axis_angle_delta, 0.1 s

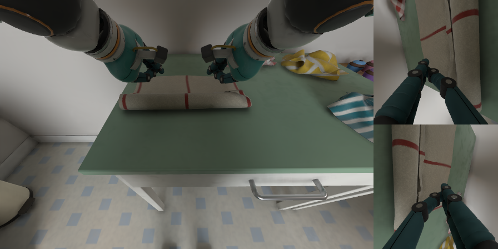R 504 -82 877, 67 20 -72, 69 17 70, 0, tips 0 15 142, 12 19 157, -12 19 157. L 503 88 876, 68 -20 -71, -69 18 -71, 0, tips 0 -19 142, 12 -22 158, -12 -22 158. Base. Head 0 49. Camera 186 0 1042, 66 0 -75, 0 -100 0

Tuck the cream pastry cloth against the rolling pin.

right position: -0.7 0.3 -0.1; rotation: 0.12 -0.94 0.31 7.9; thumb: 0.0 2.1 -2.0; index: 0.0 -0.5 -0.1; middle: 0.0 -0.5 -0.1
left position: -0.7 -0.3 -0.2; rotation: -0.15 -0.94 -0.29 7.9; thumb: 0.0 -1.7 -1.5; index: 0.0 0.9 -0.1; middle: 0.0 0.9 -0.1
base: 0.0 0.0 0.0
head: -0.1 -0.1
